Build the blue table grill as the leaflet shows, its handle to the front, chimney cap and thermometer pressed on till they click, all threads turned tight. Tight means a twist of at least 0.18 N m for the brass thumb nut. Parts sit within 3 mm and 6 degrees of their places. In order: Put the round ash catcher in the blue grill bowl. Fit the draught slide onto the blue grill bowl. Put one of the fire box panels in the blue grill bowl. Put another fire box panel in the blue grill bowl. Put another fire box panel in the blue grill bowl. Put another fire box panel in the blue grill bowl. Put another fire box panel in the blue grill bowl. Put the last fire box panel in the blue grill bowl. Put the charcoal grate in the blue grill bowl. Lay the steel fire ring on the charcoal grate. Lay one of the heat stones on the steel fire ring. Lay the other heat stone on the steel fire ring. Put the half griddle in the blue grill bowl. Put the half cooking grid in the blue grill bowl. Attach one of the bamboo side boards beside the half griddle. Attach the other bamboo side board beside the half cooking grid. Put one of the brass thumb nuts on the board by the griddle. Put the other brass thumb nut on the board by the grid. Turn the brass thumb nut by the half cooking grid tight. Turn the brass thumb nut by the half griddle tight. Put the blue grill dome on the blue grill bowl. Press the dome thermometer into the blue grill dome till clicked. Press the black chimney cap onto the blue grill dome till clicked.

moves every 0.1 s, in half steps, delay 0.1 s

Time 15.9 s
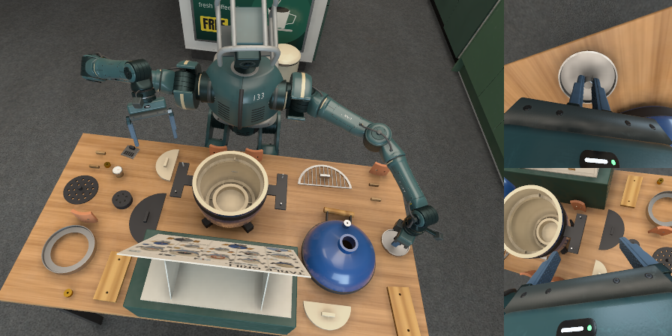C556 R435702408518584448406500467110e372689478 L651777361500600500442500418015e622708428

L495466501
L484448504
L468436506
L450422509
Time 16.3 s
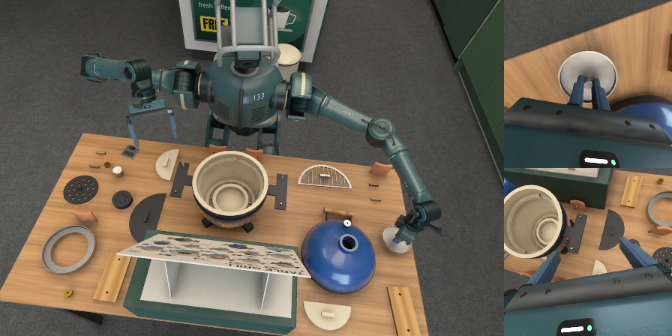C556 R435702408518584448406500467110e372689478 L649768361500600500442500418015e623704431

L434414512
L425414516
L417420518
L412432517
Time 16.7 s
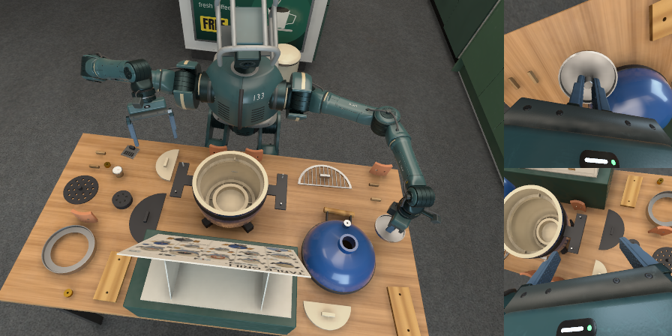C556 R435702409518584448406500467110e372689478 L634750364500600499442500418015e627698438

L405440518e499476509
L397450520e496476502
L392460521e493478496
L389468522
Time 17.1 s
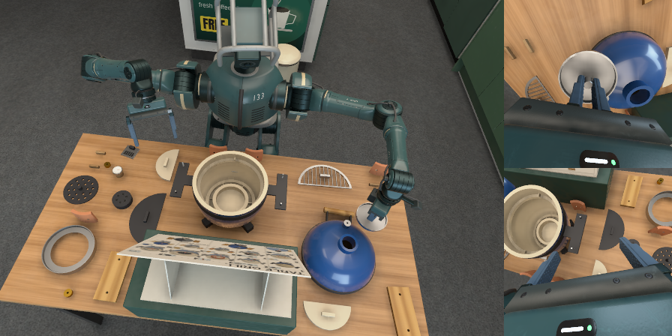C556 R435702409518584448406500467110e372689478 L613738368501600500442500418015e628693441

L386472522
L386474522
L386476522
L384476521e469468470
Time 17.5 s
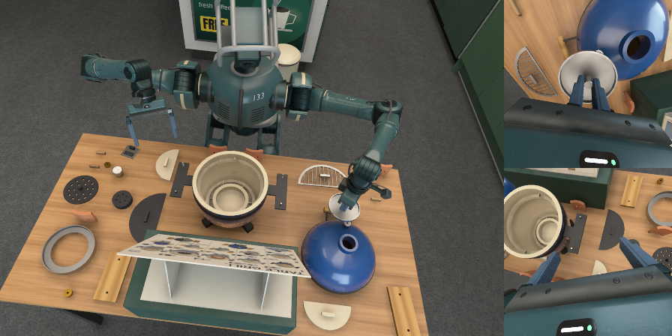C556 R435702409518584448406500467110e372689478 L588732373501600499442500418015e625689438

L384476521e461460467
L386476522
L387476521
L389478522
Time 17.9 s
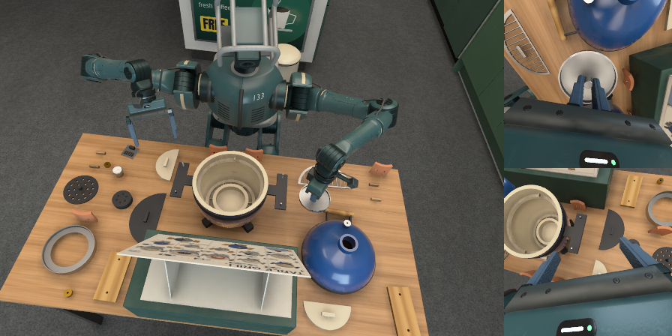C556 R435702409518584448406500467110e372689478 L563726377501600499442500418015e617681431

L392478521e440462464
L394484520e438464467
L400488519e437470469
L404494519e436476471
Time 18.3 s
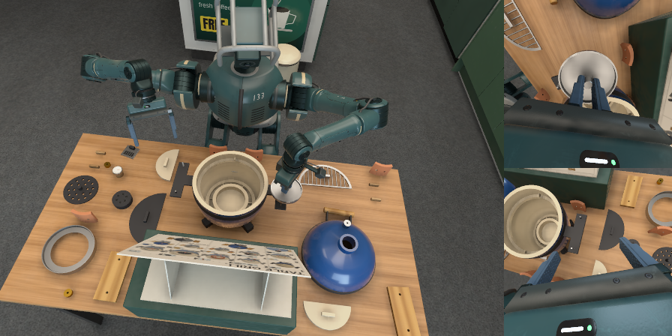C556 R435702409518584448406500467110e372689478 L539723382501600499442500418015e604673423

L410498518e437480473
L412500517e436484475
L414502516e434486479
L421514515502500501500e438494479
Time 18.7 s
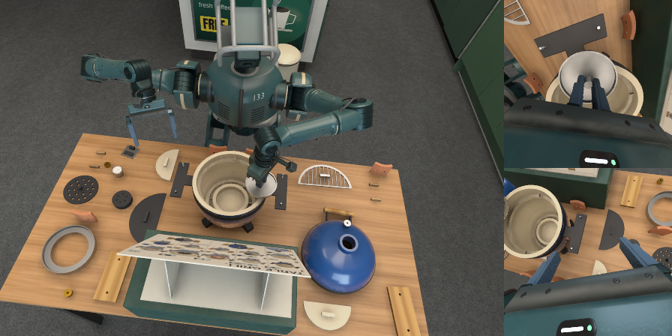C556 R435702409518584448406500467110e372689478 L516722386501600499442500418015e585668415

L429532513e444502480
L439558512e451512477
L447580510e457524474
L455594508e461534472
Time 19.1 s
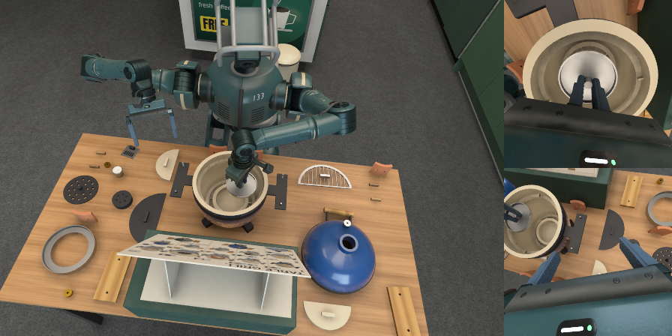C556 R435702409518584448406500467110e372689478 L502734389501600500443501418015e573671410

L463596508e464536474
L471588506e470534480
L482572503e477530484
L492546502e487520490
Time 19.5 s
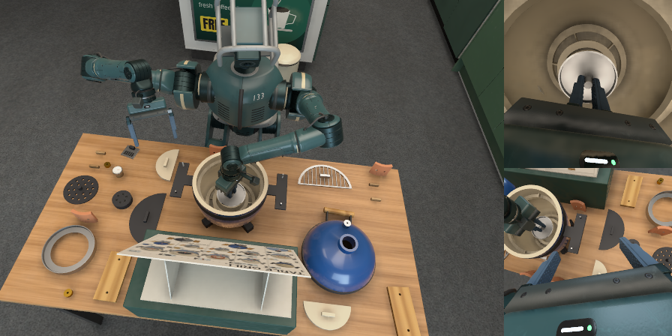C556 R435702409518584449406500467110e372689478 L496752390501600500442500418015e567677406

L497526501
L500512500
hold
hold
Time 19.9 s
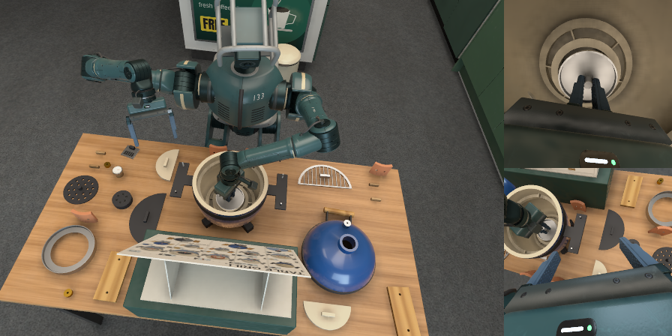C556 R435702409518584448406500467110e372689478 L495758390501600500442500418015e565680404

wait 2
L500500500
L502502501
L502504504
L502506504
L502506504
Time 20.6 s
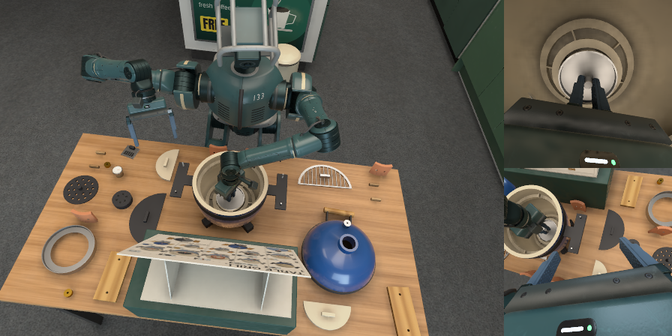C556 R435702409518584448406500467110e372689478 L496758391501600500442500418015e565680404

L502508501
L500510500
L500510500
L500510500
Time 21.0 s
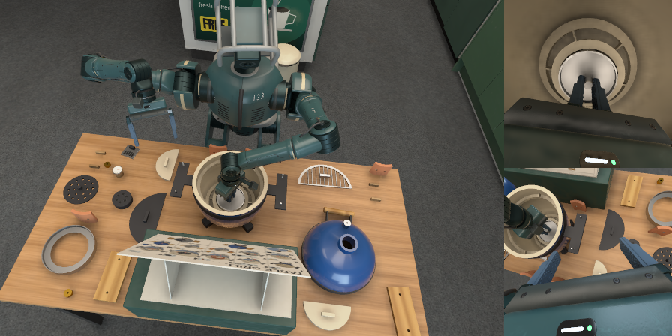C556 R435702408518584448406500467110e372689478 L496761391501600500442500418015e565681404

L500510500
L500508500
L500508500
L500510500
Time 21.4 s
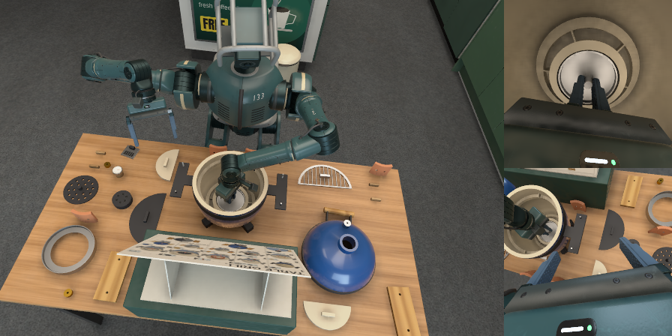C556 R435702409518584448406500467110e372689478 L496763391501600500442500418015e565682404

L500510500
L500510500
L499510502
L499508502
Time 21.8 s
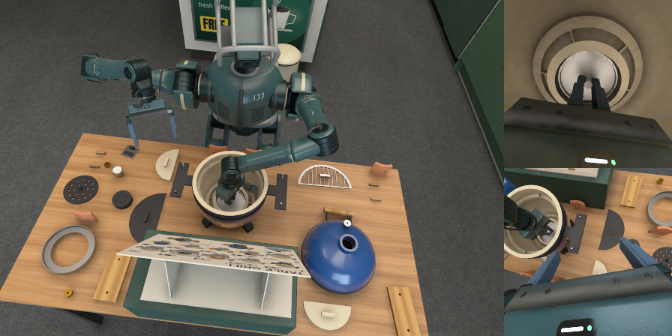C556 R435702409518584448406500467110e372689478 L496765391501600500442500418015e565683403

hold
hold
L500500500
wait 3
L500500500500500500515
hold
hold
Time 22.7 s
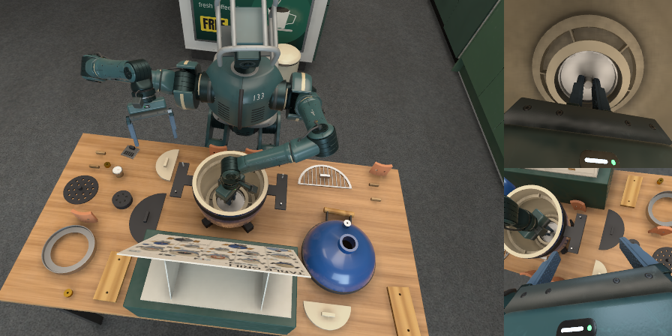C556 R435702409518584448406500467110e372689478 L496766391501600500442500418020e565684403

hold
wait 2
L500494500
L500484500
L500468500500502500500
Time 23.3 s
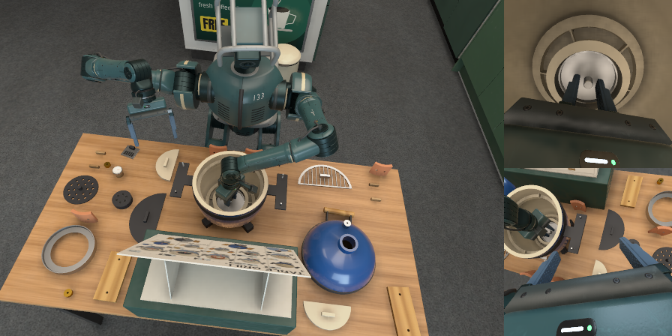C556 R435702409518584448406500467110e372689478 L496765391501600500442500418030e565683403

L503452502
L513436506500502500500
L523424509500506500500
L537410516500512500500
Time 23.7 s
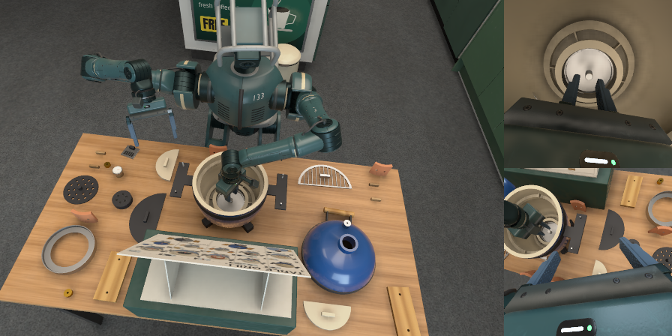C556 R435702409518584448406500467110e372689478 L497755392501600499441500419030e568679405

L551402519500514500500e557456534
L560402525500516500500e563460538
L565412528501518498500e568472539
L579436531501522498500e577488539
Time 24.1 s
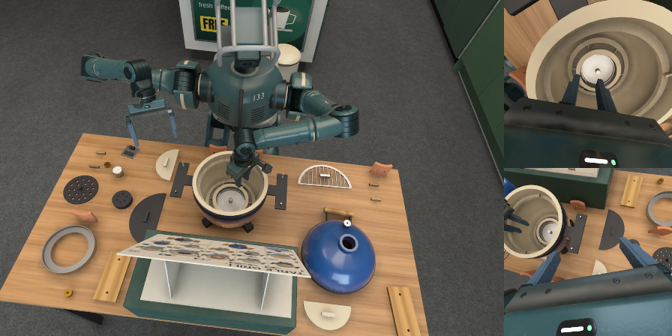C556 R435702409518584448406500467110e372689478 L507734396500600499433499425030e580670412

L593458535501526498500e593502544
L605478540503530499500e601518549
L611492544502532501500e606532557
L615498546500532500500e605544566
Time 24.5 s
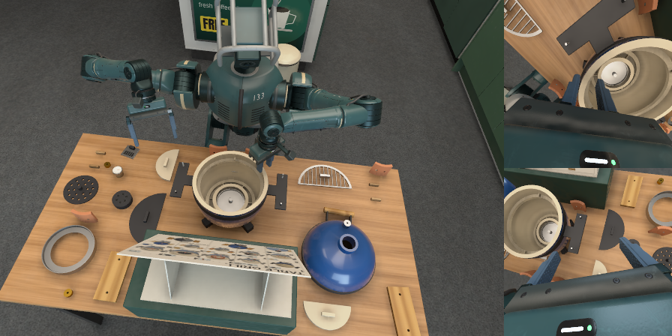C556 R435702409518584448406500467110e372690478 L527724403500600500420500440030e600670422

L613498545501532498500e597550572
L615498546501532498500
L613496545501532498500
L606498541501530498500
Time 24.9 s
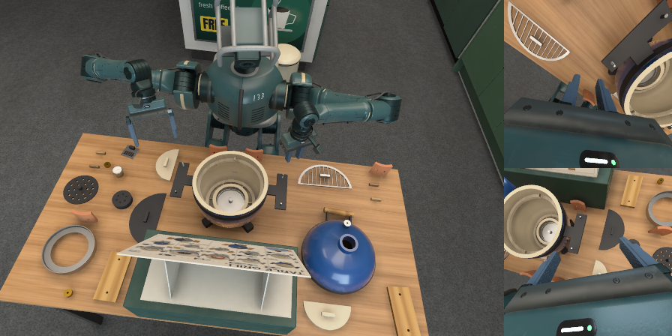C556 R435702409518584448406500467110e372690478 L555723415499600500407499464030e626686443

L595498536501526498500
L571498529501520498500
L545500518501512498500
L522500506502506497500
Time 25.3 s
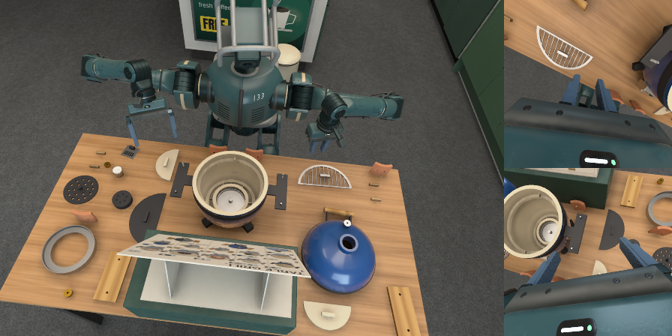C556 R435702409518584448406500467110e372690478 L573722422499600500402499481030e634698456

L506500501
hold
hold
hold
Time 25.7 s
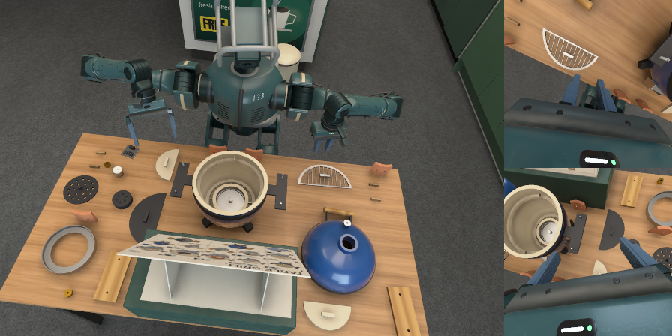C556 R435702409518584448406500467110e372690478 L575722423500600501401500483030e634698456

B498502494
B495506483
B491510470
B487514459
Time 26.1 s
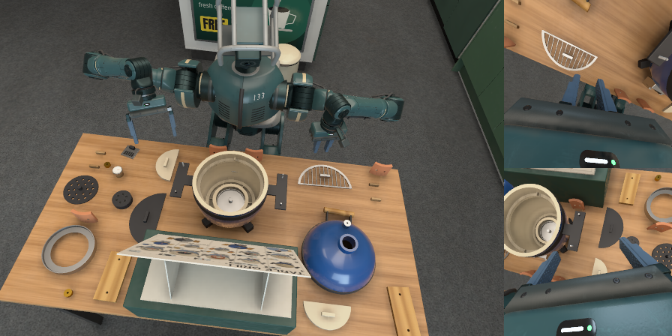C556 R434702412516584448405500470110e372690482 L574722422500600501401500486030e635698454

B484517449
L502500501 B481520441
B480523434
B479525428
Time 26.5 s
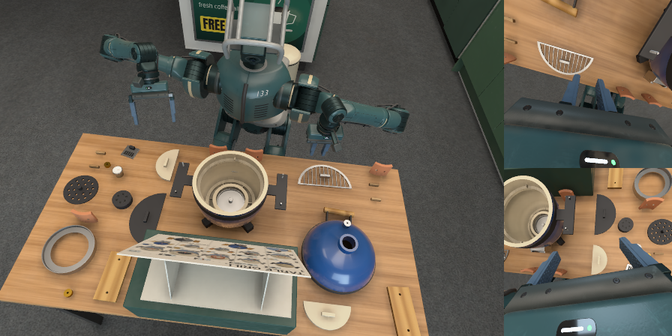C556 R430702435506584446401500489110e384690517 L570722417500600501400500505030e635698436

B478526425
B477526424
B477526425
B479525428
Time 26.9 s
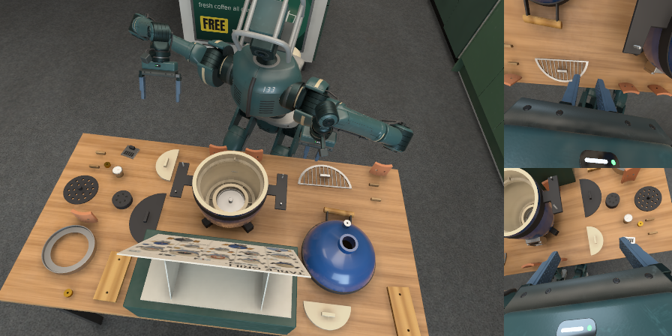C556 R431702459495584446400500509110e399690544 L564722413501600501403500526030e632698421

B481522434
B482520441
B484517450
B487514459
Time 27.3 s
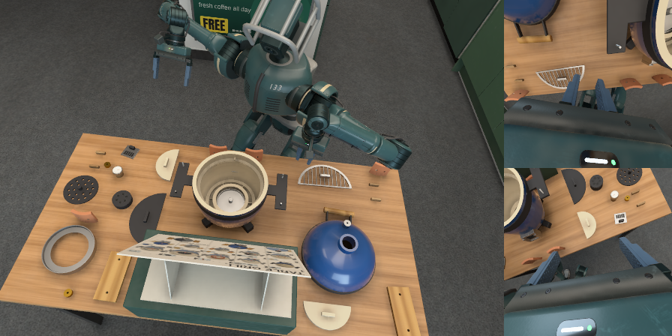C556 R436702481484584448404500529110e423690572 L558722410501600501410500544030e626698403

B491510470
B495506482
hold
hold
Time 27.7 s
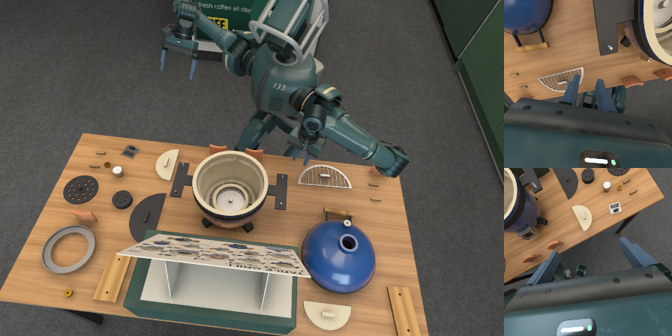C556 R440702490480584449407500537110e437690584 L555722409501600501414500551030e622698395

hold
hold
R500500500500502500460
R494506499503508499460
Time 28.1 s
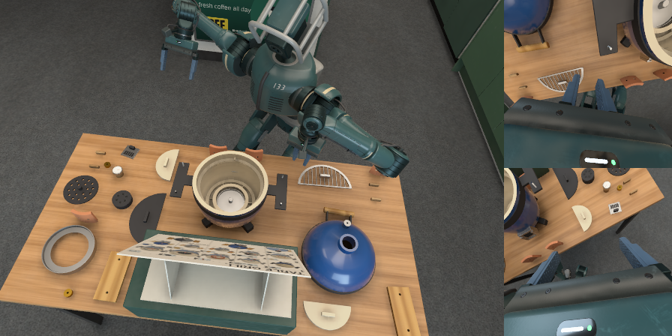C556 R439702489480584449407500536109e436690583 L555722409501600501414500551030e622698396

R487514494507518497460
R477524491511534493460
R468534488516550489460
R462540486518558485466
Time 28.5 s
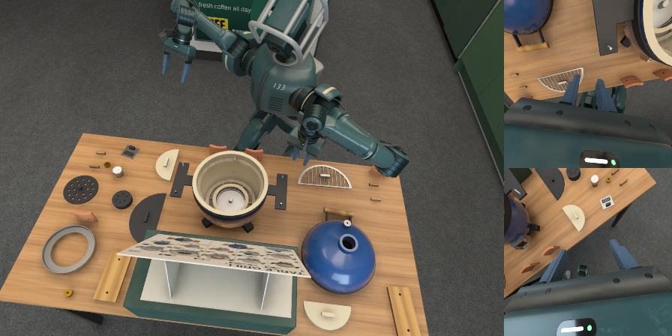C556 R436706488474588460416500554073e436686580 L555722409501600501414500551030e622698396

R460544485518564483500e491458445
R463544484514566480500e491464445
R464544483512564479500e489474444
R465544481510564476500e488484446
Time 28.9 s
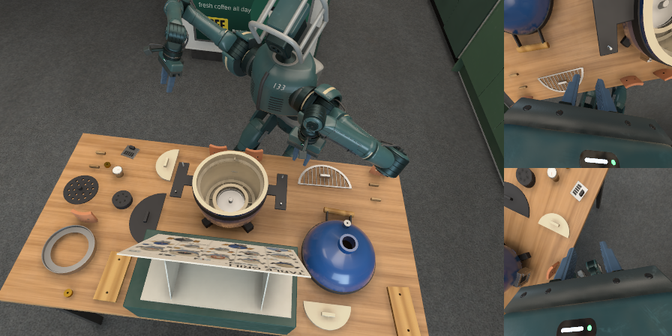C556 R427716485473595485451500587044e433678568 L555722409501600500414500551030e622698396

R466544479507566474500e488492451
R466544479504566474500e487498455
R468542479500564477500e488506462
R468542476497566475500e486514468
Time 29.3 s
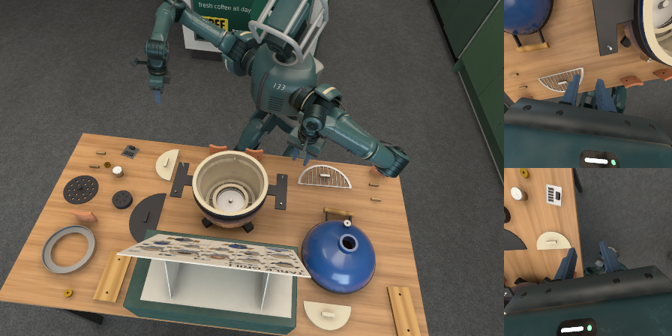C556 R419726480489599500500500600044e430675557 L555722409501600501414500551030e622698396

R469542474494564475500e488518474
R467542473491564476500e488520481
R465542472488566477500e488524488
R464542471485566479500e489526496
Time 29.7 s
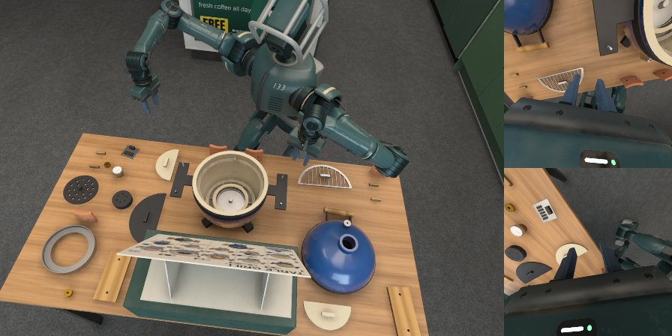C556 R412735475507600496549500587044e427679550 L555722409501600501414500551030e622698396

R463540468481564481500e488528500
R463538468480564483500e491526506
R461540467479566485500
R459540468477566488500
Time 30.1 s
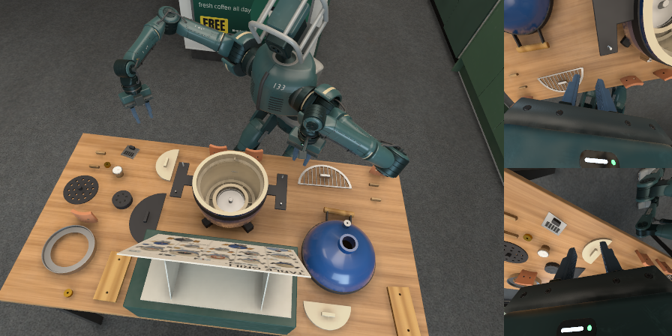C556 R404745468514596477585500553044e425685550 L555722409501600501414500551030e622698396

R457540467475566492500
R456540469473566495500
R456538469473564498500e496528519
R457534471477560500500e495526509
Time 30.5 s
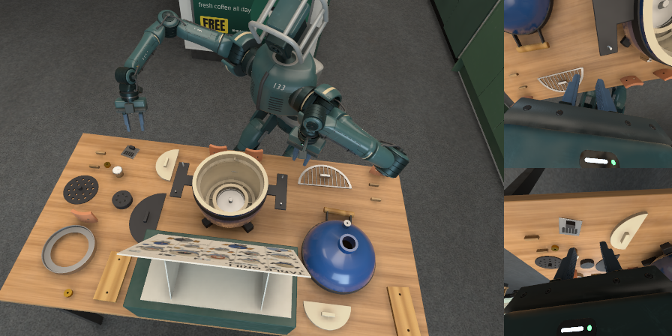C556 R394754461502589454600501504044e424691553 L555722409501600501414500551030e622698396

R462530475478554501500e497518505
R471522482482540503500e497512501
R482514491489524503500e498506499
R490506497496512502500
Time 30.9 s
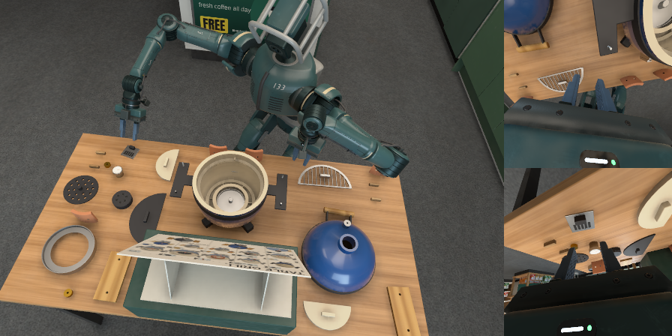C556 R386760456481581444595500468044e423695554 L555722409501600501414500551030e622698396

R498502499500504500500
R501500498
hold
hold
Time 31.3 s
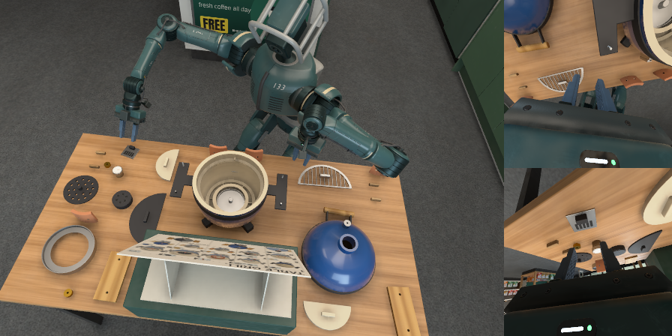C556 R386761456480581445594500466044e423695554 L555722409501600501414500551030e622698396

hold
R501510503
R500524504e498516503
R499540506499502502500e495530504
R496550507
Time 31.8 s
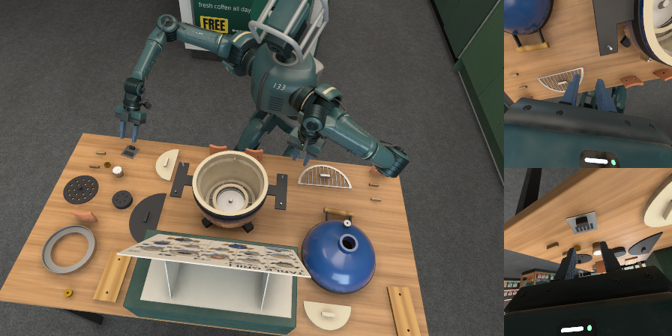C556 R386763456481581445594500466044e423697554 L555722409501600501414500551030e622698396

R498552503500502500500
R499548502
R500536500
R500522500
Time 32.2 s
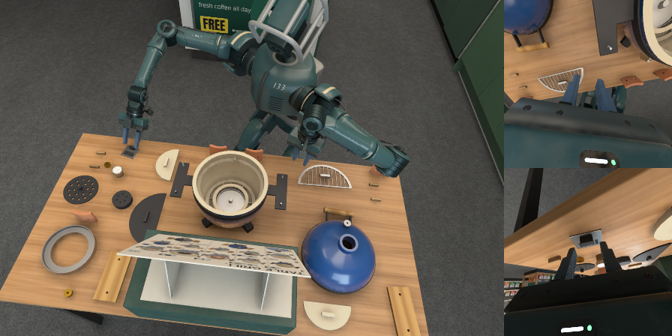C556 R386775457479581445594500465044e422703553 L555722409501600501414500551030e622698396

hold
hold
hold
R499500502500500500460
